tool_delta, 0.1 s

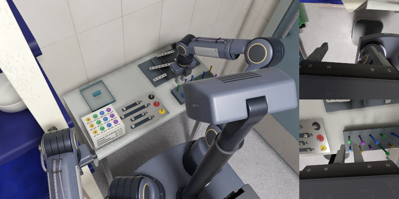R 179 964 737, 0 100 0, 84 0 54, 20. L -194 820 252, 0 100 0, 86 0 52, 110. Base. Camera 1944, 3 84 54, 100 -4 0

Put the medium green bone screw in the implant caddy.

R499500512 L500500500500500500500
